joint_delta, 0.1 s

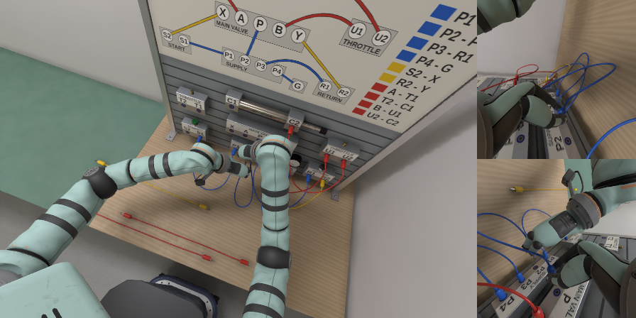R joints 72 16 -5 85 83 -128 -24, 642 -99 197, 56 -23 -80, 0 96 -28, 1, tips 12 31 104, 13 51 105, 6 38 53. L joints 78 25 -49 83 74 -63 -18, 616 -80 124, 57 -7 -82, 0 100 -8, 2, tips 12 -30 105, 13 -51 106, 6 -37 54. Torso joints 183. Base. Camera 255 -115 809, 50 8 -86, 33 -94 11

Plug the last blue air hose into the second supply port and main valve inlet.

R517496488456459529452499t502514495i502487496m500500501 L494474504399512561394498t502483494i503515495m500500500 B500500500
